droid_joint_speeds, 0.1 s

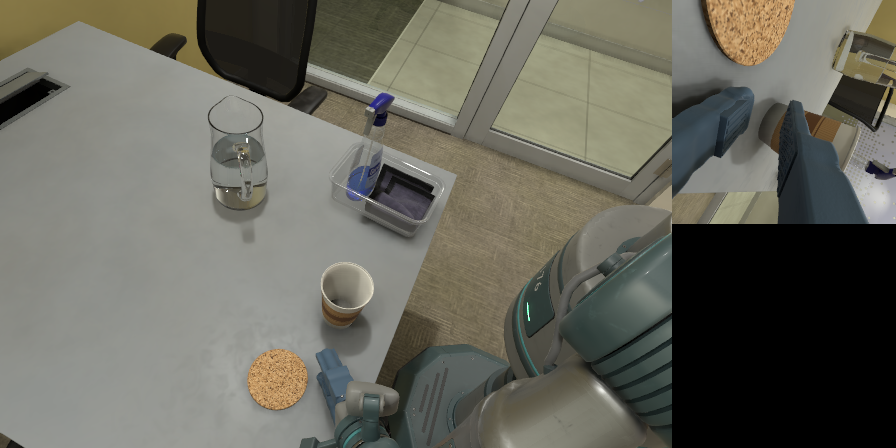R joints -56 70 99 -70 66 -101, 459 250 51, 58 -68 -45, 29 -35 89, 26. Torso joints 247. Camera 433 509 726, 14 -61 -78, -91 -38 13

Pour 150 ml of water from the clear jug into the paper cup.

[0.06, -0.32, 0.12, 0.18, -0.09, 0.01, 0.71, 0.000]
